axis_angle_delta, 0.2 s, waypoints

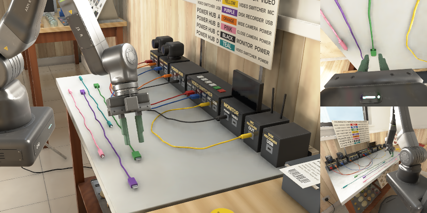R 465 -145 45, 16 -42 -89, 93 36 0, 28. Camera 549 -1052 534, -1 92 -40, 100 1 0

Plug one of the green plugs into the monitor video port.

position: 0.3 -0.8 -1.6; rotation: -0.27 0.08 0.96 0.5
